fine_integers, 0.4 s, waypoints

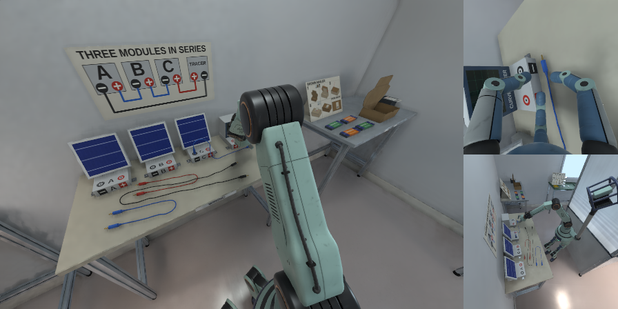R 495 -431 933, 29 -63 -72, -23 68 -69, 37, tips 0 -26 147, 23 14 147, -23 13 147. Base. Camera 38 149 1443, 54 -55 -63, -71 -70 0
49519,-43145,93260,-4883,27084,-10808,3695,0,-2639,14701,2288,1351,14701,-2284,1340,14673,0,0,0

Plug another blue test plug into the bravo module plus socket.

50220,-45104,91287,-5710,26980,-11141,3696,0,-2538,14701,2188,1251,14702,-2184,1240,14673,2,3,0
